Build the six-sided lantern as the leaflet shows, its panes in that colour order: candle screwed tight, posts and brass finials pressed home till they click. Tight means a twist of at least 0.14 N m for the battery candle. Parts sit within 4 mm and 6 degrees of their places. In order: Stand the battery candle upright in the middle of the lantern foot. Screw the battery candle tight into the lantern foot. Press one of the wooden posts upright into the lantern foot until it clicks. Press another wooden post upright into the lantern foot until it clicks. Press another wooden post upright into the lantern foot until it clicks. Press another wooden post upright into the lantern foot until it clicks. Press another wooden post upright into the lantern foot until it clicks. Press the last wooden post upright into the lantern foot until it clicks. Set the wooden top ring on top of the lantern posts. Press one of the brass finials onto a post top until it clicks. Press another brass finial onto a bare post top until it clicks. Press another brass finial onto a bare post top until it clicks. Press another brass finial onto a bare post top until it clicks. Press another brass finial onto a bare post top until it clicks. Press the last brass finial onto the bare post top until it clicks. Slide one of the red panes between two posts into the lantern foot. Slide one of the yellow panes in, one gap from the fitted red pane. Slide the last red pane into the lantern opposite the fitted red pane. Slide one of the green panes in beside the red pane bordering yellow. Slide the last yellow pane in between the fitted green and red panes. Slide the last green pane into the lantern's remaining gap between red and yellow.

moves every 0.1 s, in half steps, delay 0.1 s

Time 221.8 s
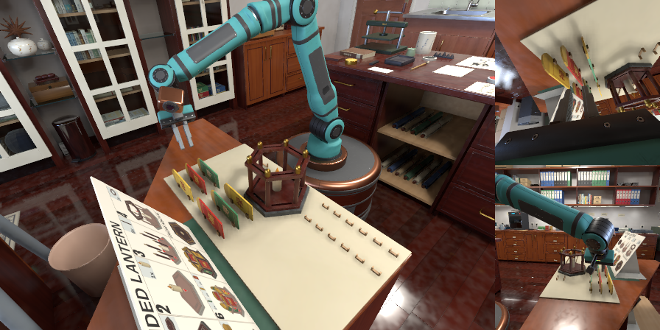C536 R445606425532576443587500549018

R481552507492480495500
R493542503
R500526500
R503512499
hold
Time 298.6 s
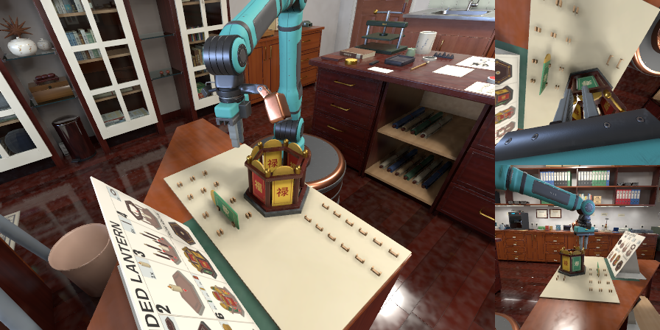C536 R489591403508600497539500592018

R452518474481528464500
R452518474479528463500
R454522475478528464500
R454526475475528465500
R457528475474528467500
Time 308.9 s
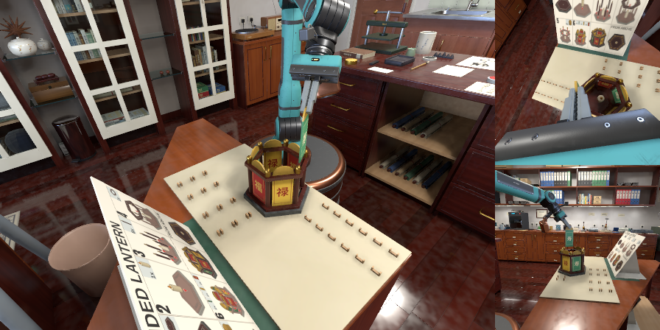C536 R532564390474577441408500540003

R501522503
R501516503
R499512502
R499510502
hold
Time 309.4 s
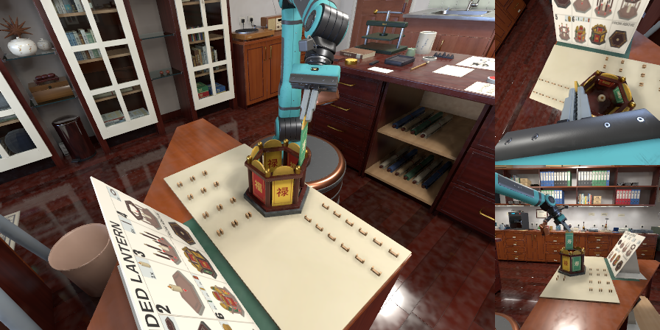C536 R532569390474577441408500540003

R501502503
hold
hold
R501518503
R501540503
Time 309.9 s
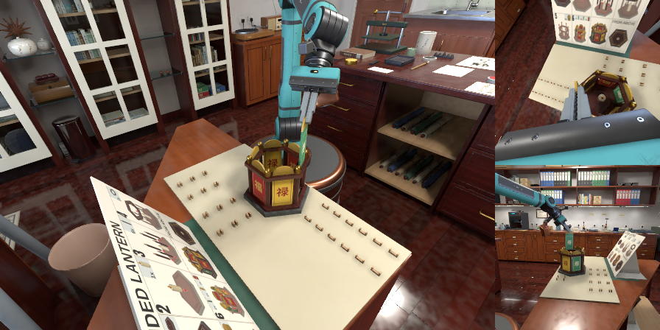C536 R532570390474577441408500540003

R501560503
R501568503
R501572503
R501572503
R501572503
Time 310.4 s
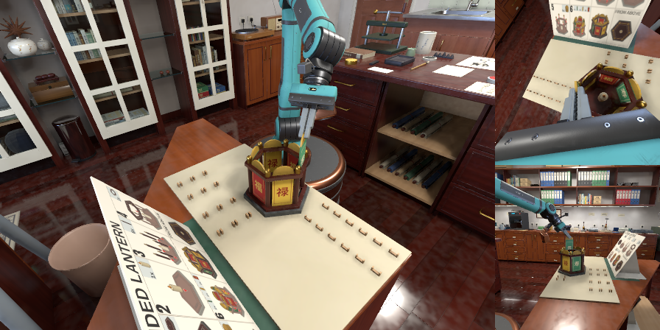C536 R532582390474577441408500540003

R500570504
R501558503
R500546504
R501532503
R501524503
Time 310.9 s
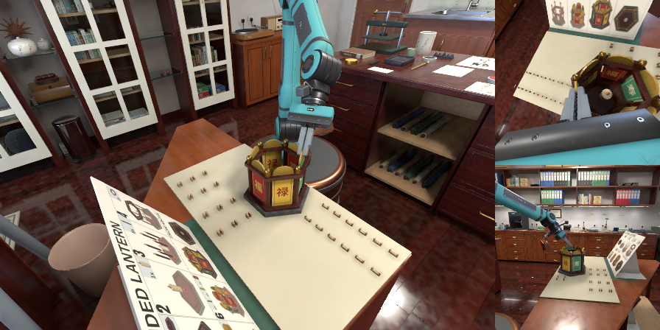C536 R532594390474577441408500540003

R501520503
R499516502
hold
R499504502
hold
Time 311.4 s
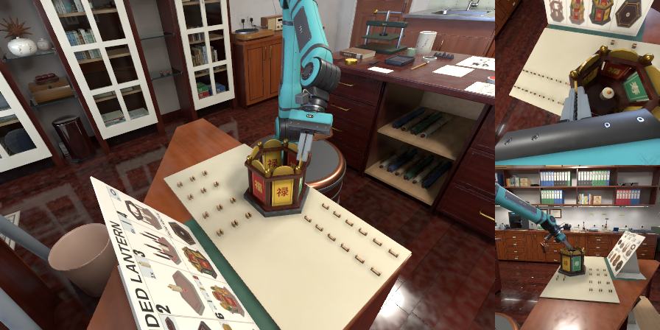C536 R532598390474577441408500540003

R501498503
hold
hold
R501498503500500500515
hold
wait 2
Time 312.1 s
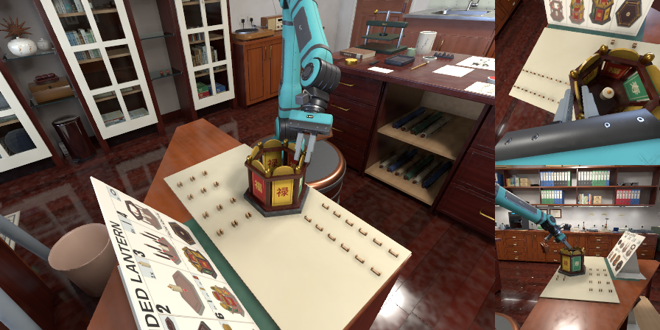C536 R532599390474577441408500540018

R501488506
R504472512
R509456520500500500540
R513444525500500500540
R519434529500500500540
R529422540500500500525
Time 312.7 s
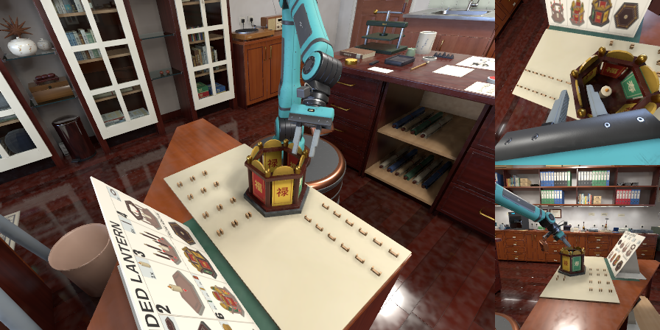C536 R533594392474577441408500540045

R538412548
R545404555
R545406553
R541416548
R533434538
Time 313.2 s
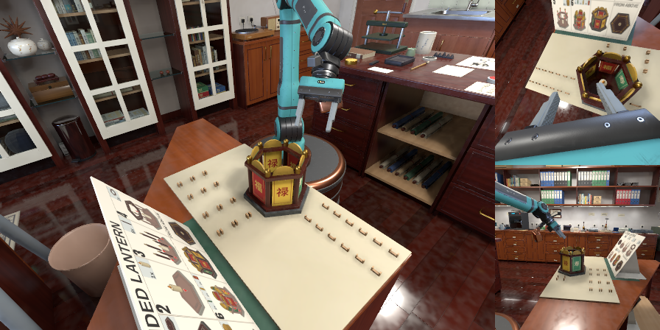C536 R540577401474577441408499540070

R525452528
R517470518
R508484510
hold
hold
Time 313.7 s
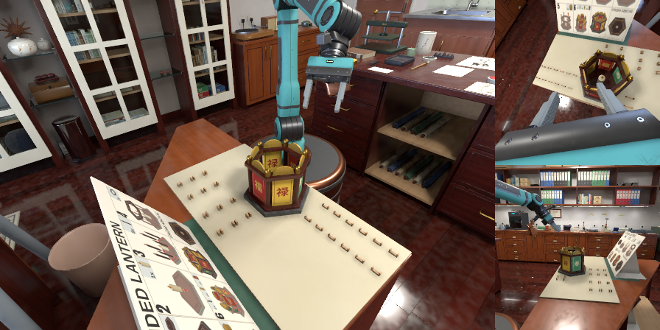C536 R545568406474577442408499540070

hold
hold
hold
hold
hold
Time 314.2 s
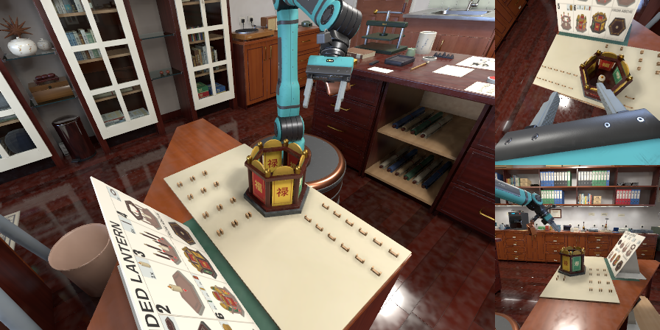C536 R545568406474577442408499540070

hold
hold
hold
hold
hold
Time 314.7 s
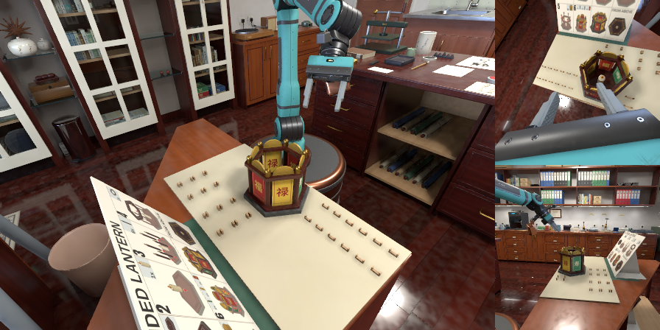C536 R545568406474577442408499540070

done
